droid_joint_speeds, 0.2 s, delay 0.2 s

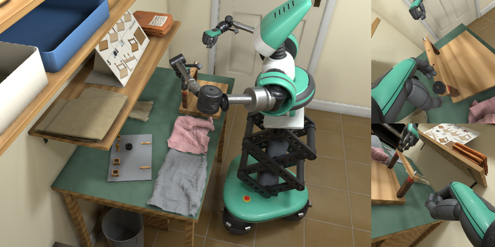R joints -5 66 26 91 128 -69 -70, 477 -418 163, 31 41 -86, 53 68 51, 0, tips 35 65 102, 20 42 64, 5 40 64, -10 38 59, -22 37 55. L joints 113 36 -100 94 122 -56 -37, 504 4 196, 0 -1 -100, -5 100 -1, 52, tips 15 -13 124, 24 -80 125, 6 -80 126, -10 -40 66, -22 -39 59. Torso joints 198. Base. Camera 133 1469 1286, 18 -72 -67, -97 -25 0

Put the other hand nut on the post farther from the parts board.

[0.00, 0.00, 0.00, 0.00, 0.00, 0.00, 0.00, 1.00, 0.000, 0.000, 0.000, 0.000, 0.000, 0.000, 0.000, 0.000, 0.000, 0.000, 0.000, 0.000, 0.000, 0.000, 0.000, 0.17, 0.31, -0.12, 0.32, -0.24, 0.14, 0.55, 0.46, 0.000, 0.000, 0.000, 0.000, 0.000, 0.000, 0.000, 0.000, 0.000, 0.000, 0.000, 0.000, 0.000, 0.000, 0.000, 0.000, 0.000, 0.000, 0.00]
